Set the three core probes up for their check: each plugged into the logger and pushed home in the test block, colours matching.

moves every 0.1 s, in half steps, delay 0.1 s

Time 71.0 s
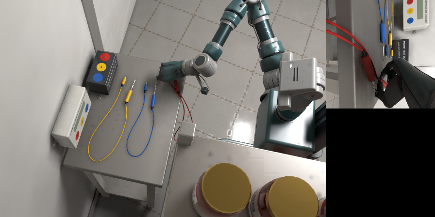C566 R511803428473577558409500458001t517535606i518557608m506545563r490543556l478542550e589738477

Rt500498500i500501500
Rt501498500i500502500
Rt501497500i500502500
Rt500493500i499508499m500499503r500499502l500499501
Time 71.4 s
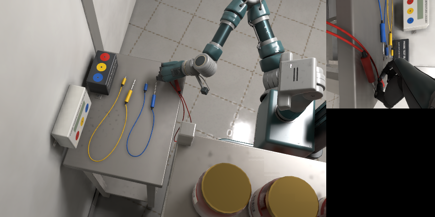C566 R511803428473577558409500458005t517533606i518559609m506545563r490543556l478542550e589738477

Rt500493500i499507499m500499507r500498506l501498505
Rt499496500m500498507r500499504l500499504
Ri500501500m500499507r500497504l501498504
Rm500500505r500498504l500499504
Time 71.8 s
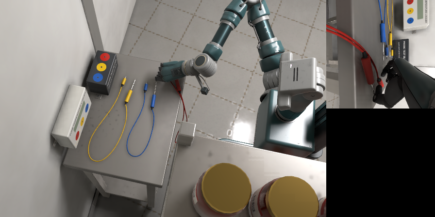C566 R511803428473577558409500458014t517526606i517566608m506543570r490542561l478540555e589738477

Rr500499505l501499504
Rl500500503
Rm500500501
hold
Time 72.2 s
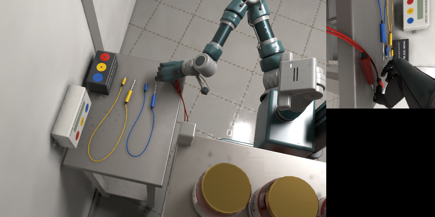C566 R511803428473577558409500458014t517526606i518566608m506543574r490540566l479539559e589738477

hold
hold
hold
hold
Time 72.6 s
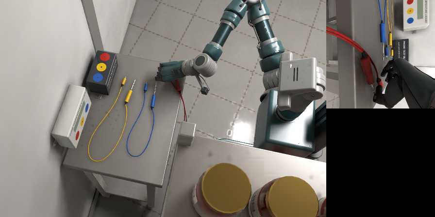C566 R511803428473577558409500458014t517526606i518566608m506543574r490540566l478539559e589738477

hold
hold
hold
hold
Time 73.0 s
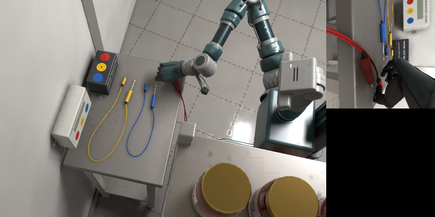C566 R511803428473577558409500458014t517526606i518566608m506543574r490540566l478539559e589738477

hold
hold
hold
hold
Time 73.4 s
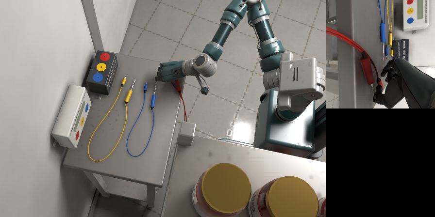C566 R511803428473577558409500458014t517526606i518566608m506543574r490540566l478539559e589738477

hold
hold
hold
hold
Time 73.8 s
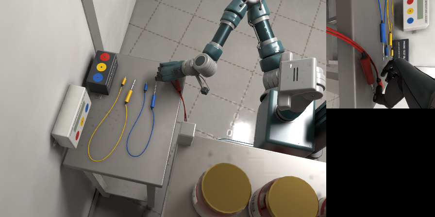C566 R511803428473577558409500458014t517526606i518566608m506543574r490540566l478539559e589738477

R502494498
R502486498
R502478498496504501500
R502472500492506502500t501501500
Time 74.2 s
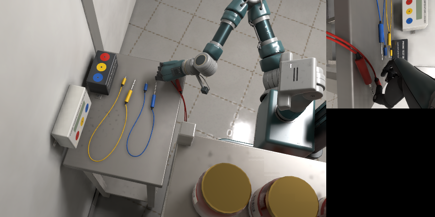C566 R511801428473577558409500458014t517526606i518566608m506543574r490540566l478539559e590738477

R500468500484512503500
R500470500476516505500
R500476502469522508500
R500480502461528510500
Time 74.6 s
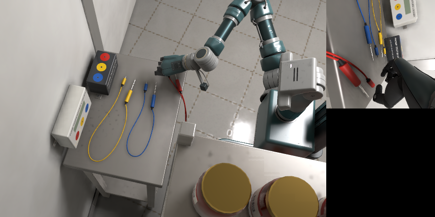C566 R511795428476584549406492468013t518527606i518566608m506543574r490540566l478539559e593737478

R500484502457532509500
R500486502457532509500
R500488502457532511500
R501490504455532511500e529518512
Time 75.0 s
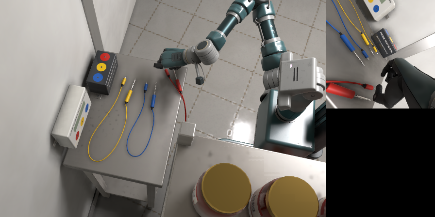C566 R511792429479594525402479496013t518527606i518566608m506543574r490540566l478539559e598742481

R503490504455532511500
R503488504455530509500
R502490502455530509500
R503492504455532511500
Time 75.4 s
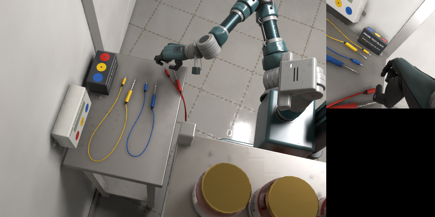C566 R511790429475597498407476527013t518527606i518566608m506543574r490540566l478539559e603746483

R502492502457532511500
R504492501457532509500
R504492501455532507500
R504492501454532505500
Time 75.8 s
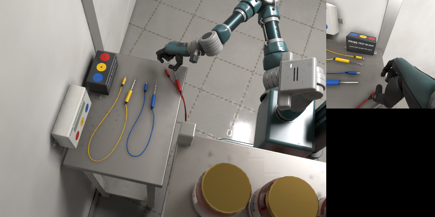C566 R511788429464590474418484555013t518527606i518566608m506543574r490540566l478539559e608751485

R502492502454530505500
R502494502454530503500
R502492502453530501500e519508502
R502492500453530499500
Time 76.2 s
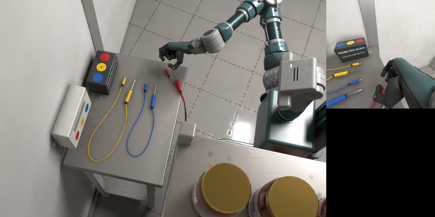C566 R511786429453576454434505575013t518527606i518566608m506543574r490540566l478539559e612755486

R504492499453530499500
R504494499453530499500
R504492499453528501500
R504494497453528501500
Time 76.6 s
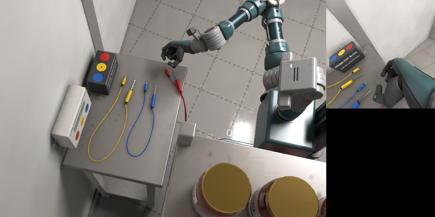C566 R511784428442557442452534581013t518527606i518566608m506543574r490540566l478539559e615757487

R504494497453530499500
R504494497453530499500
R505494495453528499500
R505494495453528499500
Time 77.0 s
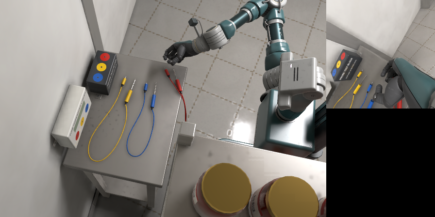C566 R511782428428536440470562573013t518527606i518566608m506543574r490540566l478539559e617759487

R503496495453530497500
R503500493454530495500
R503504493454530493500
R503506493455530491500
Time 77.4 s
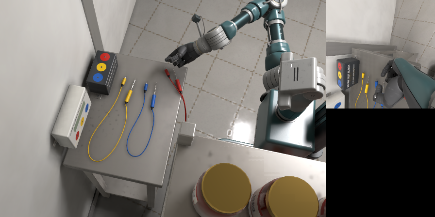C566 R511781428416518448486584552013t518527606i518566608m506543574r490540566l478539559e619760487

R503508493455530489500e500496500
R503508493455530489500e500490498
R503508493454530487500e498494498
R503510493454530487500e498502500
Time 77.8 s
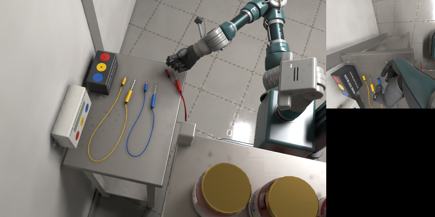C566 R511783428407511464503598521013t518527606i518566608m506543574r490540566l478539559e618759487

R503510493454530487500
R503508493454530487500
R500506492455530489500
R500508492457530488500
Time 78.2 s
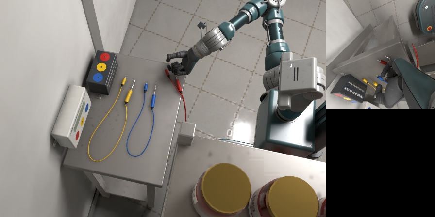C566 R511785427402511483514598485013t518527606i518566608m506543574r490540566l478539559e617759487

R502508491456530486500
R500506492456532486500
R501504494456532484500
R501506494456532484500
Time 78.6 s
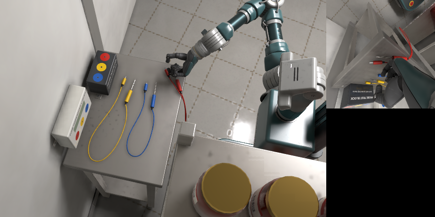C566 R510787427402519502515586451013t518527606i518566608m506543574r490540566l478539559e615759487

R501506494458532484500
R498504492460532482500
R499504494460532482500
R499504494458532484500
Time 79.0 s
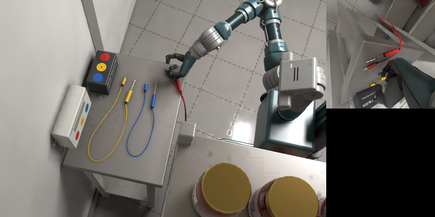C566 R510789427408535517510564424013t518527606i518566608m506543574r490540566l478539559e613759487

R499504496458532484500e502496500
R499504496460532482500
R499504494460532482500
R497504495458534482500
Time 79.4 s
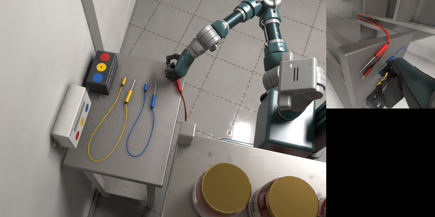C566 R510791427419553525496537407013t518527606i518566608m506543574r490540566l478539559e612758487

R497504496460532482500
R500504498462530483500
R500502498469526486500
R500502498476520491500
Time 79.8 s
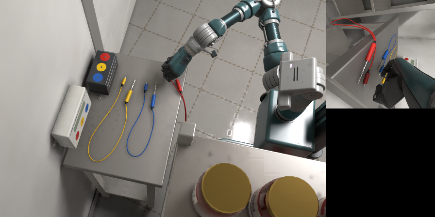C566 R510792426433570524476510403013t518527606i518566608m506543574r490540566l478539559e611759487

R500502498482514493500
R500502498489508496500
R502500498496504499500
R502498498
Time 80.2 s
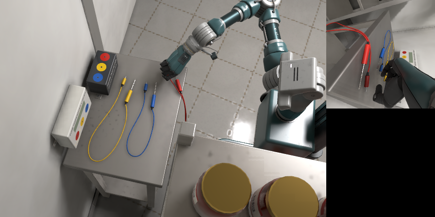C566 R510793426439576521467500405013t518527606i518566608m506543574r490540566l478539559e611759487

R502498498500500500500
hold
hold
R503508495500508500500
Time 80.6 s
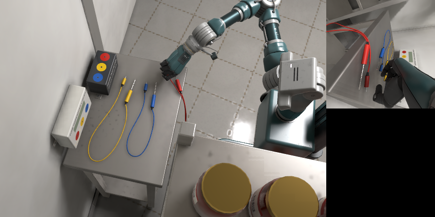C566 R510793426439576521467500406013t518527606i518566608m506543574r490540566l478539559e611759487

R503518495500520500500
R505528495502528500500
R507534494500530500500
R505532495500520500500
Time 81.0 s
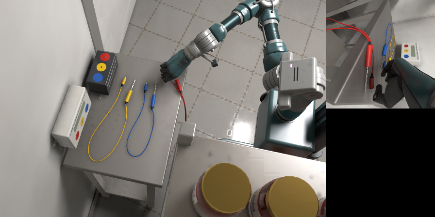C566 R511798426443577531453500412013t518527606i518566608m506543574r490540566l478539559e610759487

R503526495500510500500e496502501
R502518498e502498502
R502510498
R502504498
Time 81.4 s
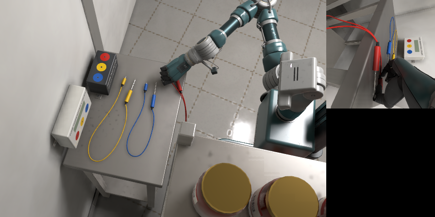C566 R511803426446577534447500415013t518527606i518566608m506543574r490540566l478539559e608760487

hold
Rt500501501
hold
hold
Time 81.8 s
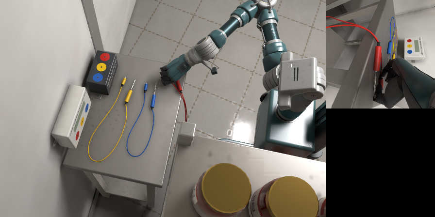C566 R511803426446577534447500415012t517528606i517566608m506543574r490540566l478539559e608760487

hold
hold
hold
hold
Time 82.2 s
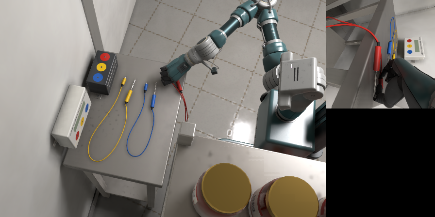C566 R511803426446577534447500415012t517528606i517566608m506543574r490540566l478539559e608760487

hold
hold
hold
Rt501500500
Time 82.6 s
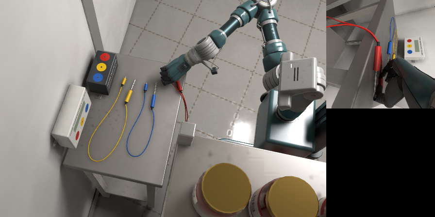C566 R511803426446577534447500415012t517528606i517566608m506543574r490540566l478539559e608760487

hold
Rt501501500i500498500
Rt501505500i501495500
hold
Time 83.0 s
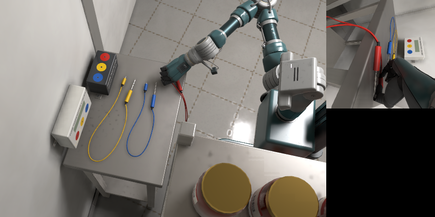C566 R511803426446577534447500415011t517528606i518565608m506543574r490540566l478539559e608760487

Ri500495500
Rt500502500i500495500
hold
Rt500499499i500498499
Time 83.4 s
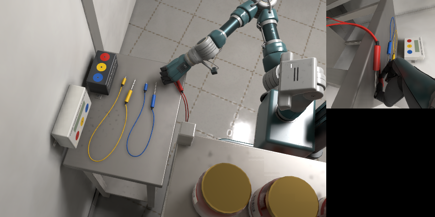C566 R511803426446577534447500415004t517533606i518560608m506543574r490540566l478539559e608760487

Rt502507495i502492495m500500498r500500498l501500499
Rt502516491i503486491m500500497r500500497l501500497
Rt502518491i503485491m500500497
Rt502517491m500500497r500500497l501500497
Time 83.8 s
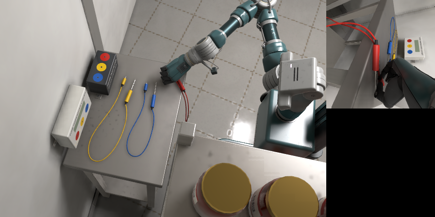C566 R511803426446577534447500415002t518534605i519558606m506543572r490540564l479539557e608760487

Rt503517490i503484491m500500497r500500497
Rt503518489i503482490m500500497l501501498
Rt503520488i504481489m500500497r500500497l500500498
hold
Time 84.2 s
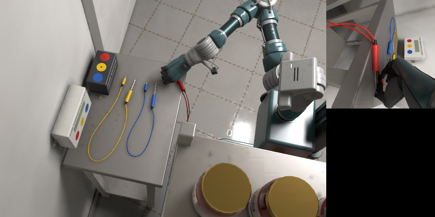C566 R511803426446577534447500415002t518534606i518558607m506543568r490540561l479540555e608760487

Rm500500497r500501497l500500498
hold
hold
Ri504481487m500501498r500501498l500501499
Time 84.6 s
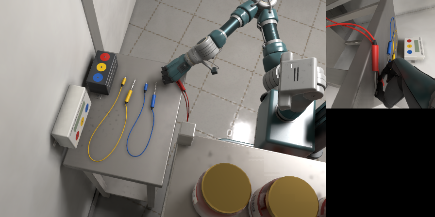C566 R511803426446577534447500415002t517534606i518558608m506543565r490541558l479540552e608760487

hold
hold
Rm500501499r499501499l500501499
hold
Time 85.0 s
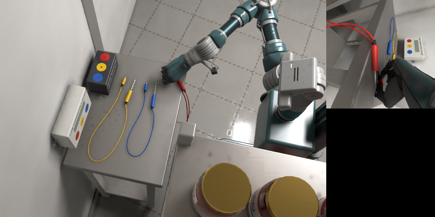C566 R511803426446577534447500415002t518534606i519558608m506544563r490542556l479541551e608760487

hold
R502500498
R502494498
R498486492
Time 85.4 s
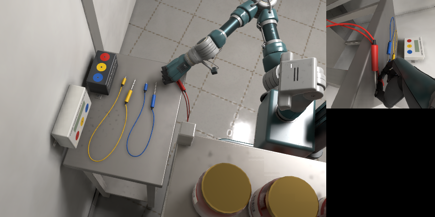C566 R511803426446577534447500415002t518534606i519558608m506545563r490542556l478541551e608760487

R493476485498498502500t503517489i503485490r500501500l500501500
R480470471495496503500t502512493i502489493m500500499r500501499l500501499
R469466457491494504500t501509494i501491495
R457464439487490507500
